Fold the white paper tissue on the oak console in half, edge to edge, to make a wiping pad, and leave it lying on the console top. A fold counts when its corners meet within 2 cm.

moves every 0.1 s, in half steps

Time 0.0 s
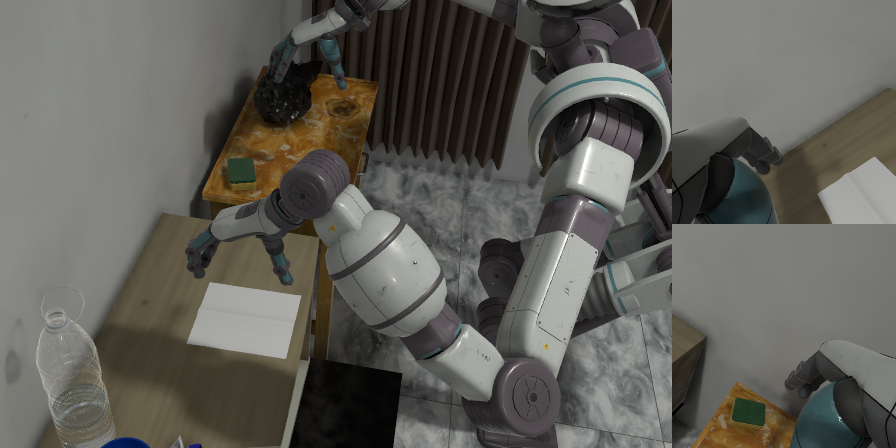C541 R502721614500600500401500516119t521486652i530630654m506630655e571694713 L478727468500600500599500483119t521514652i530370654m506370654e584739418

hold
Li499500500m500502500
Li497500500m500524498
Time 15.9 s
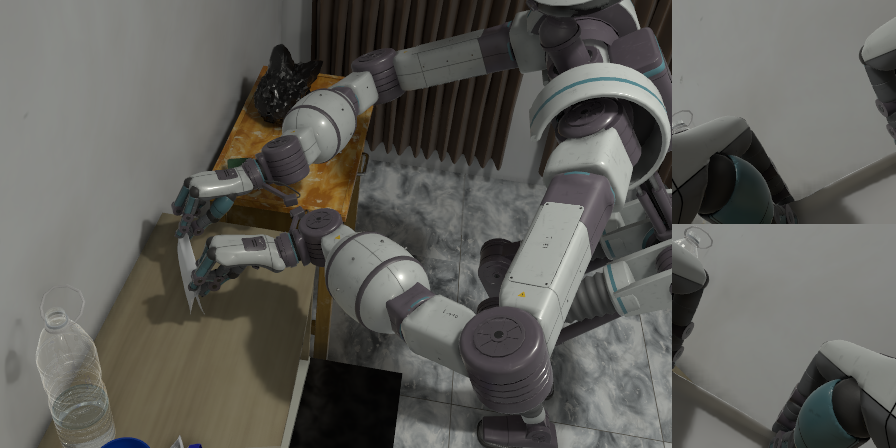C541 R442760526445578470426438474000t521544654i526561654m509556579e544740652 L455760490439579489575561527000t521454654i525435655m509444578e575709411

R500502500
hold
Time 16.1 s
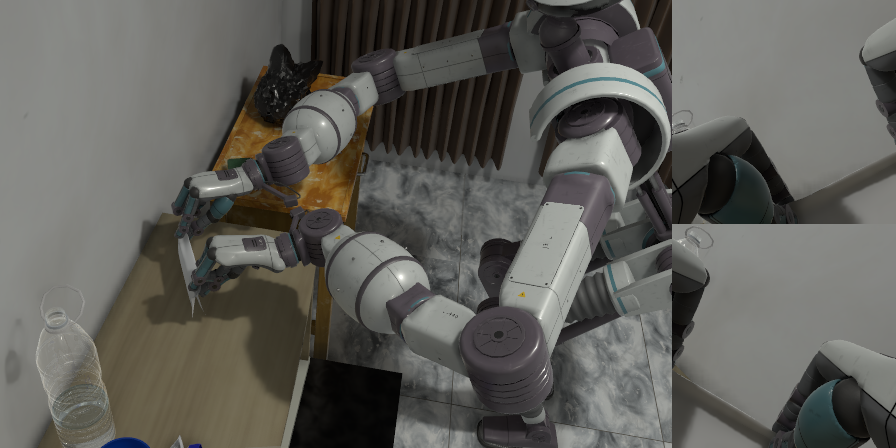C541 R442760526445578471426438474000t521544654i526561654m509556579e544740652 L455760490439579489575561527000t521454654i525435655m509444578e575709411

hold
R507508502 L507508502
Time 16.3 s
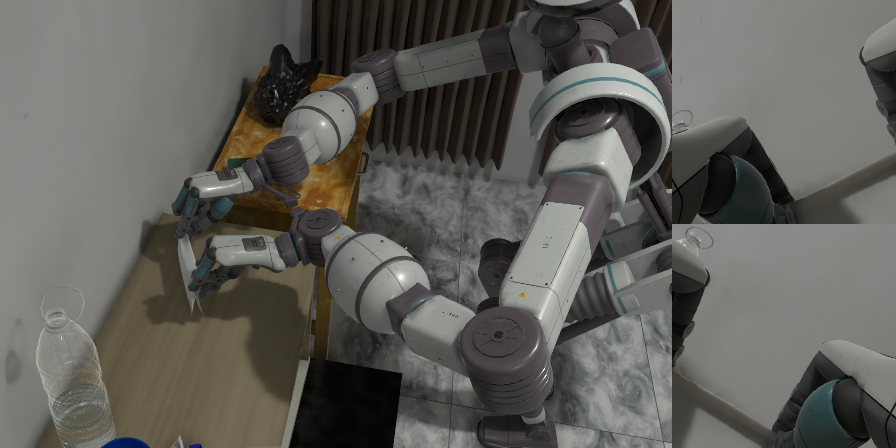C541 R442760526445578471426438474000t521544654i526561654m509556579e544740652 L456760490439579489575561527000t521454654i525435655m509444578e575709411

R514516505 L514516505
R523522509 L523522509
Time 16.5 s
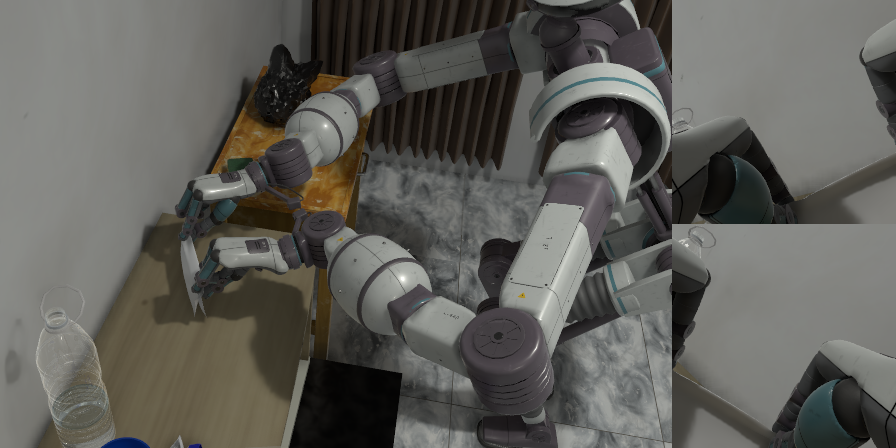C541 R444762526445578471426438474000t521544654i526561654m509556579e545742653 L457762491439579489575561527000t521454654i525435655m509444578e575709411

R530522511 L530522511
R538522513e519518524 L538520513
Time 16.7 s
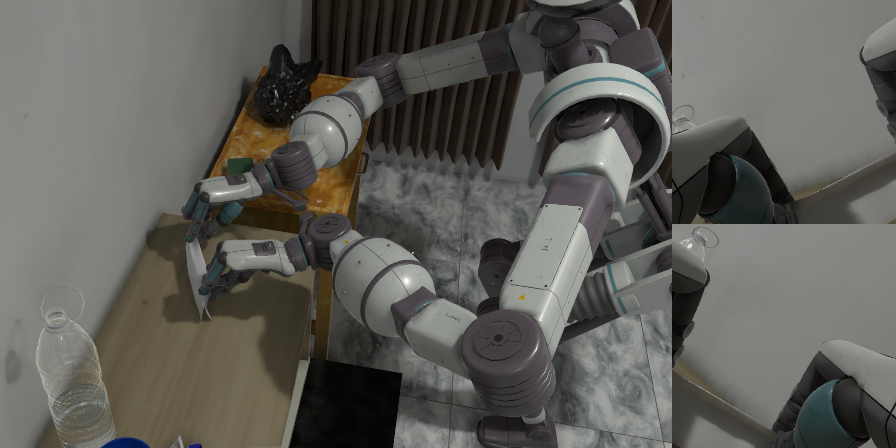C541 R448765528445578471426438474000t521544654i526561654m509556579e547744655 L461765492439579489575561527000t521454654i525435655m509444578e576710411

R545518513 L543516516
R548514517 L546514517
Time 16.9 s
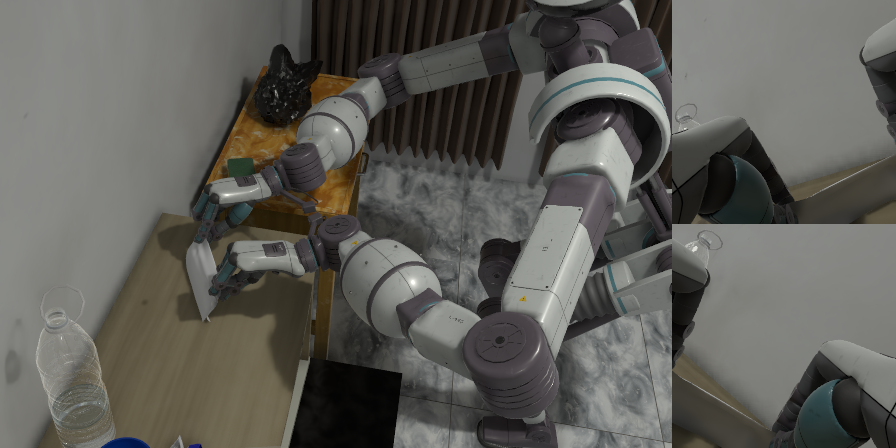C541 R452766529445578471426438474000t521544654i526561654m509556579e549746657 L466766494439579489575561527000t521454654i525435655m509444578e577711410

R548514517 L548514517
R548514517e521514528 L548516517
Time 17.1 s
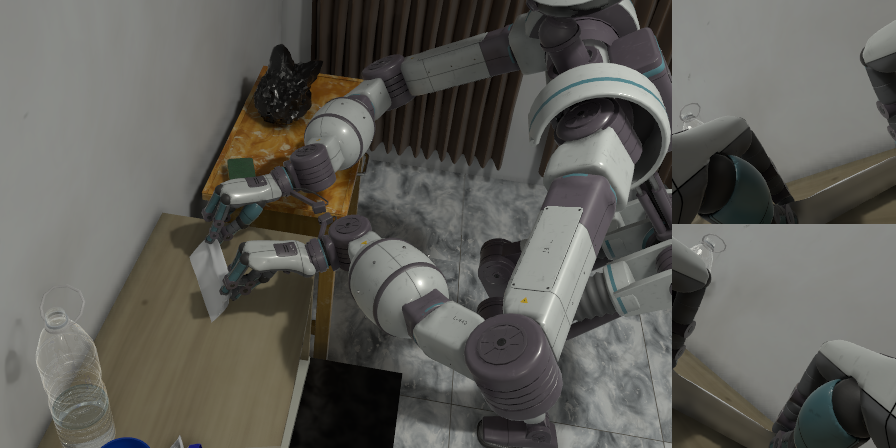C541 R457767531445578471426438474000t521544654i526561654m509556579e552748660 L471768495439579489574561527000t521454654i525435655m509444578e578711410

R547518515 L548520517
R547524515 L546522517e502504500
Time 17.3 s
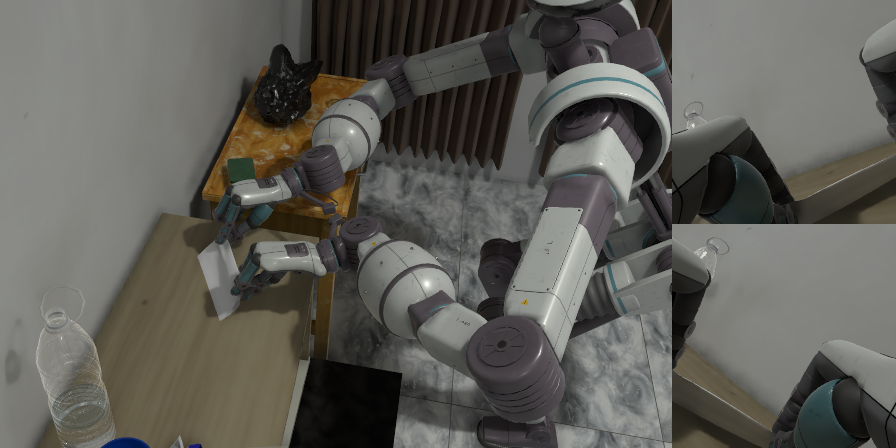C541 R462769533445578471426438474000t521544654i526561654m509556579e554750663 L476770497439579489575561527000t521454654i525435655m509444578e579712410

R543528516 L545526515
R541528514 L539526515
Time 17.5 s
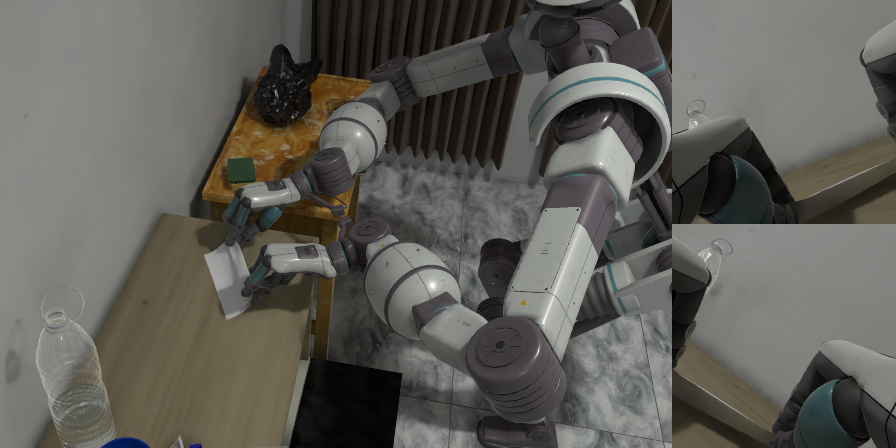C541 R467772534445578471426438474000t521544654i526561654m509556579e557752665 L480772498439579489574561527000t521454654i525435655m509444578e579713410

R536528513 L536528513
R532520511e517510516 L530522513
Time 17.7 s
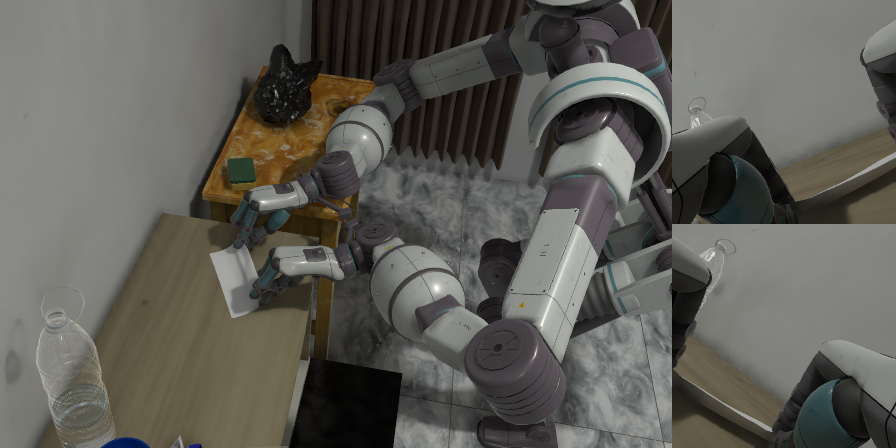C541 R471775536445578471426438474000t521544654i526561654m509556579e560755667 L484775500439579489575561527000t521454654i525435655m509444578e579714410

R525514508e510504514 L525516508
Re506502507 L514508505
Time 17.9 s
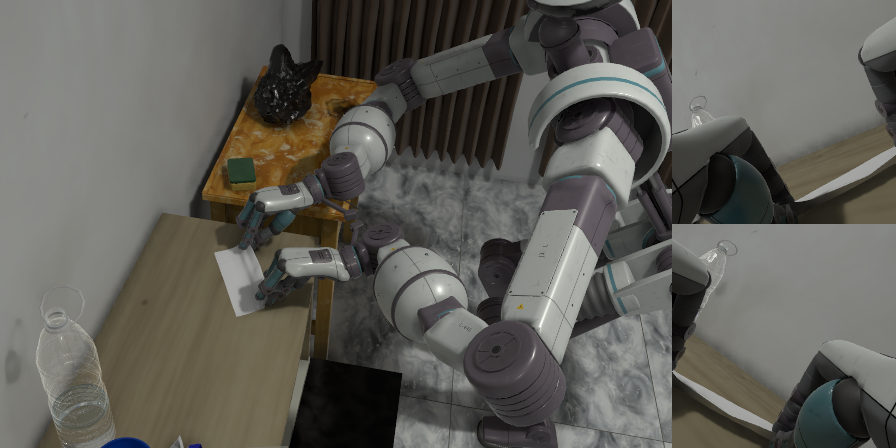C541 R473776537445578470426438474000t521544654i526561654m509556579e561755669 L486776501439579489575561527000t521454654i525435655m509444578e579716410

L504502501
R500504500
hold
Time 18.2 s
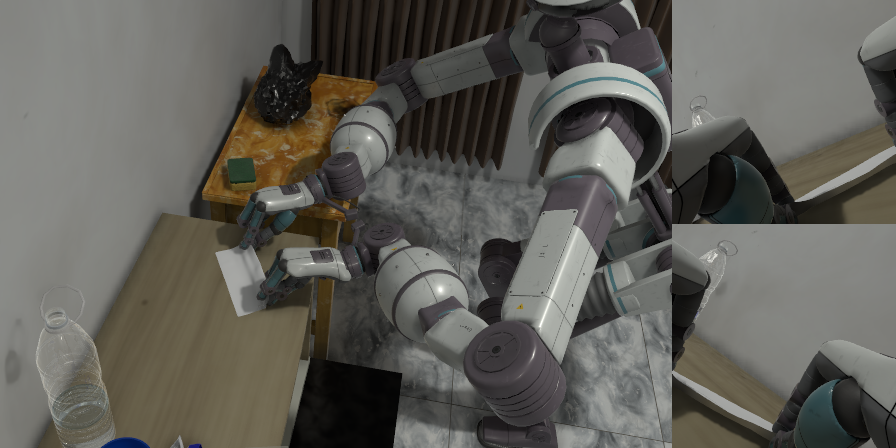C541 R473776537445578470426438474000t521544654i526561654m509556579e562756669 L486776501439579489575561527000t521454654i525435655m509444578e579716411

Lt502484495
Rt501511497i501496499m500499502 L500500500t501491497i501507498m500501503
R502502500t501495499i498515503m500500507 L502498501t501507499i498487502m500500507
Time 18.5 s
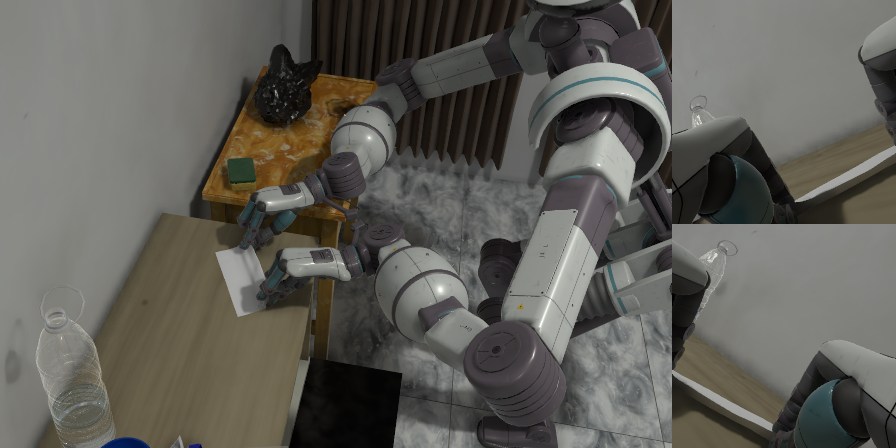C541 R473776537445578470426438474000t521544654i525562654m509556579e562756669 L486776501439579489575561527000t521454654i525435655m509444579e579716410

R504502501t501483499i497526501m500497511 L504498501t500519499i497477500m500501513
R507500502t501479500i497523500m500499510 L507496502t501522499i497474500
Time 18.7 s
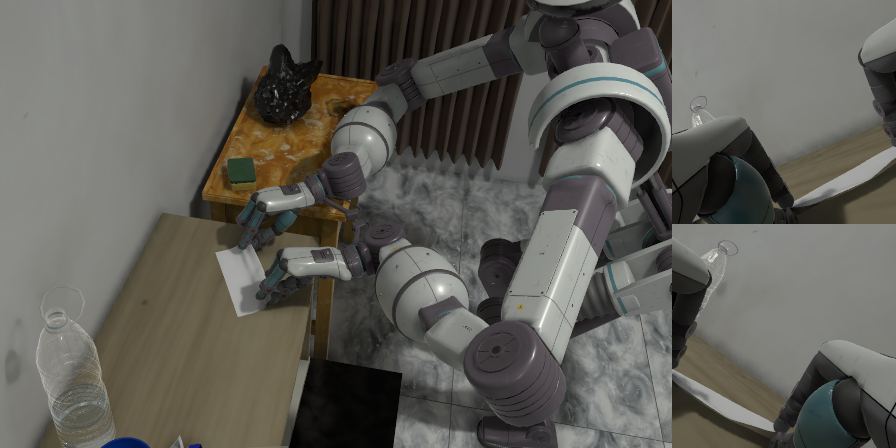C541 R473776537445578471426438474001t522542653i524572657m509555585e562756669 L487776501439579489575561527002t522459653i524427657m509445586e580716410

R511498503501500498500t500478500i498519498m500500507 L509496504500500498500i498481499
R516500504503500495500t499480500m500500503 L516500506501502496500t499515500i499492498m500500502
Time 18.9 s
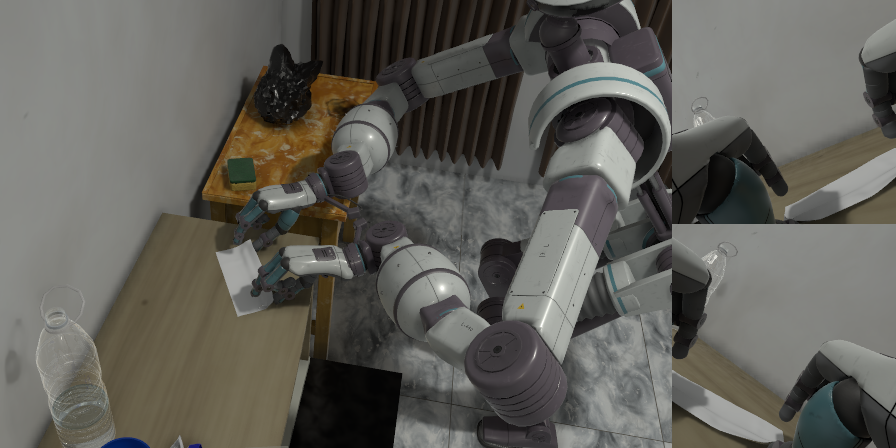C541 R475775537445578471426438474015t522534652i523586655m509554591e562755670 L488775501440579489575561527019t522468652i522411656m509445592e580715410

R520502507502500493500t499482500m500500502 L520500507502500493500t499513501m500500501
R525500508504500491500t498483501 L525498508502500491500t499512501i500500499
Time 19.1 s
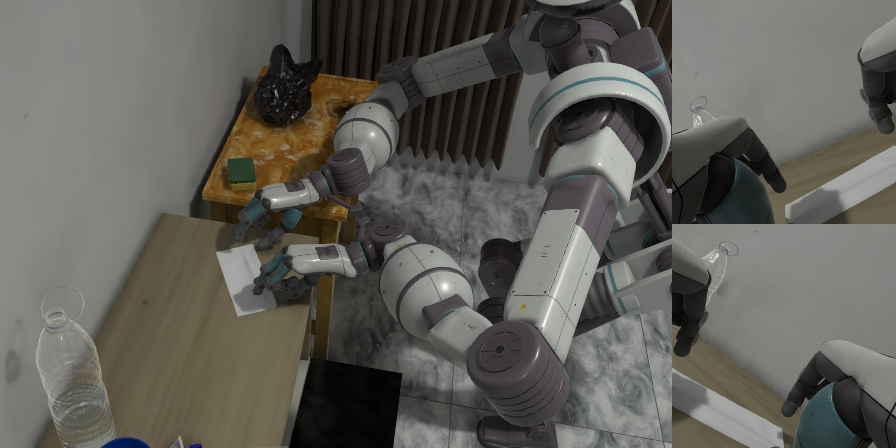C541 R477774538447580471425440474022t523530651i522591655m509554592e562755671 L490775502441580490576559527023t522471652i522410655m509446592e580715410

R529496509505500486500t498484501 L528494511503500487500t499512501
R528490511506500482500t498485502e483468515 L530490511506500482500t499510501
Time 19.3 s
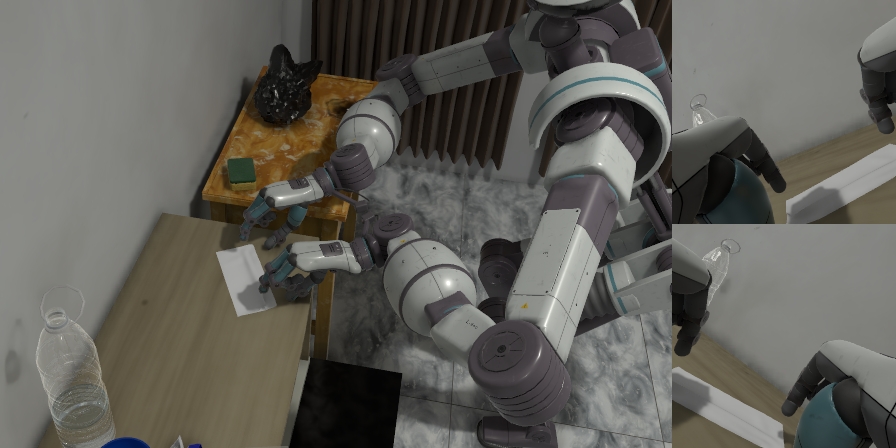C541 R480774539450582472422444473028t522524652i522591655m509554593e561753672 L493774503444583490578556528028t522476652i522409654m509445592e581714409

R519478510507500478500e469450510 L520476507509500477500t499507501
R508462506510500475500t499493501 L508460500510500475500t500502501
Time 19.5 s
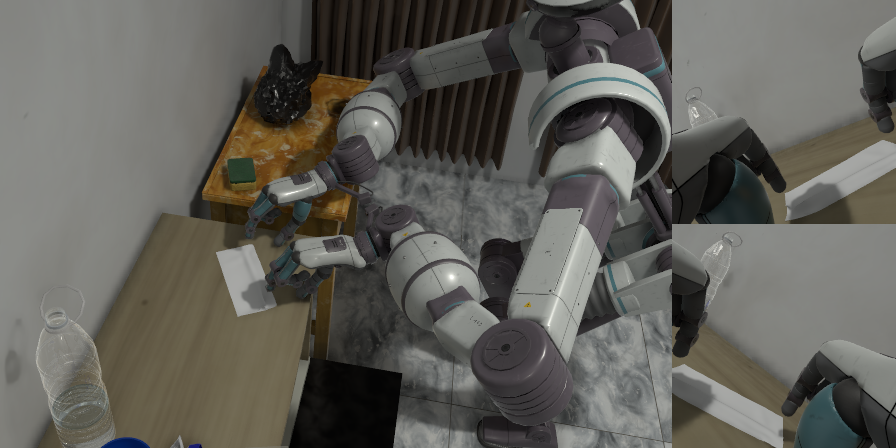C541 R482772540456586474418450472037t521515653i522591655m509554593e559749674 L496772504451587493582549529035t521482653i522409655m509445592e581712409

R497448503511500472500t500504500 L501450496510500473500t501494500
R491446504511500470500t501510500 L496448491509500471500t501492500
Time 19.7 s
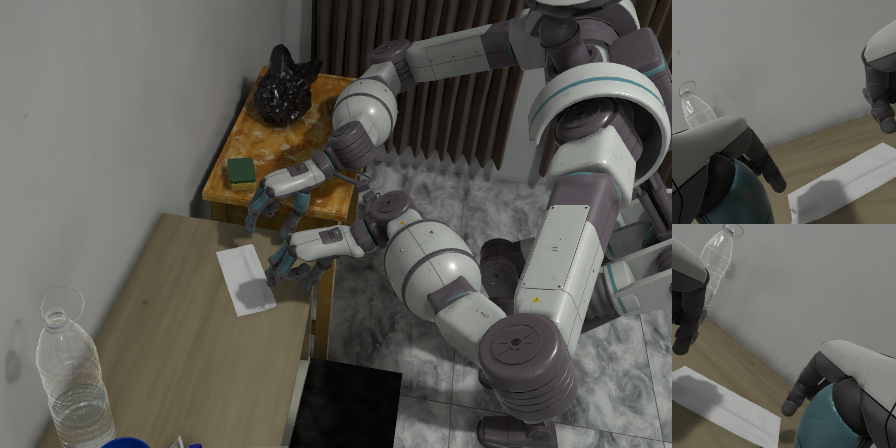C541 R483767541465591478414459470038t520514653i522591655m509554593e554742673 L496767504459591496587540531033t521481653i522409655m509445592e582707407

R486446503511500470500t501511500e451424486 L491448490511500470500
R484446502511500470500e452424481 L489448488511500470500
